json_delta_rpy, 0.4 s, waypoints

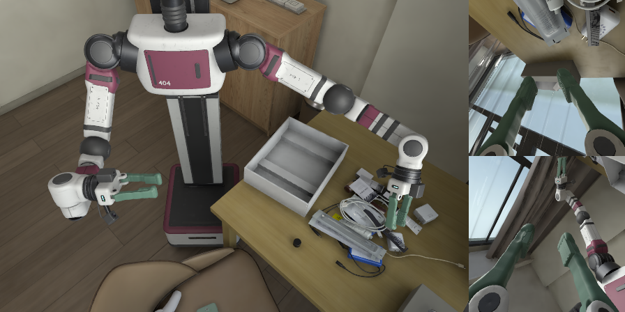R 480 -35 322, 0 100 5, -93 2 -36, 36. L 503 599 164, 62 -11 -78, -38 82 -42, 31. Camera 910 155 983, -62 1 -79, 1 100 0

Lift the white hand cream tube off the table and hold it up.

{"right": {"position": {"x": -0.4, "y": -0.7, "z": 0.3}, "rotation": {"roll": -0.1, "pitch": -0.1, "yaw": 0.0}}, "left": {"position": {"x": -9.3, "y": 2.0, "z": -29.0}, "rotation": {"roll": -3.2, "pitch": 3.5, "yaw": 5.3}}}
